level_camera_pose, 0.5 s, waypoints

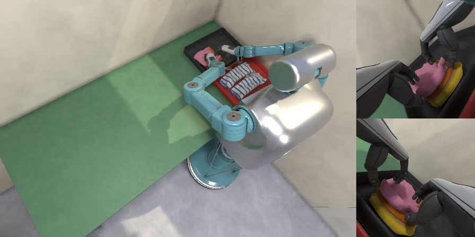R 425 1079 946, -28 96 9, -73 -27 62, 40, tips 15 20 124, 21 75 125, 4 74 125. L 347 1081 886, 2 95 32, 31 29 -90, 40, tips 15 -19 125, 21 -74 126, 4 -74 125. Base. Camera 1939, 12 91 39, 99 -13 0
R606770486472596509427473562040t500500500i500500500m500500500 L587770471502595532531529410040t500500500i500500500m500500500 B500500500

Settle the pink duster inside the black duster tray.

R605757485474596506426476563040t500499501 L584757469504596529532527409041
